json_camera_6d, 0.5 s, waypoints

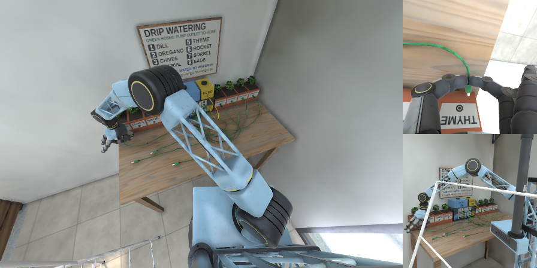R -522 49 898, -14 55 82, -88 32 -36, 1, tips 0 -16 158, 30 118 163, 0 7 160, -30 113 166. Base. Head -2 54. Camera 1605, 0 -59 -81
{"arm": {"position": [-0.522, 0.049, 0.898], "rotation": [0.462, 0.774, -0.433, -0.875, 0.319, -0.363], "gripper": 0.001, "thumb": [0.000, -0.016, 0.158], "index": [0.030, 0.118, 0.163], "middle": [0.000, 0.007, 0.160], "ring": [-0.030, 0.113, 0.166]}, "base": [0.000, 0.000, 0.000], "head": [-0.028, 0.938]}

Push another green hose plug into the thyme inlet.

{"arm": {"position": [-0.524, 0.031, 0.919], "rotation": [0.376, 0.803, -0.462, -0.917, 0.250, -0.311], "gripper": 0.000, "thumb": [0.000, -0.013, 0.156], "index": [0.030, 0.118, 0.163], "middle": [0.000, 0.003, 0.158], "ring": [-0.030, 0.113, 0.166]}, "base": [0.000, 0.000, 0.000], "head": [-0.028, 0.938]}
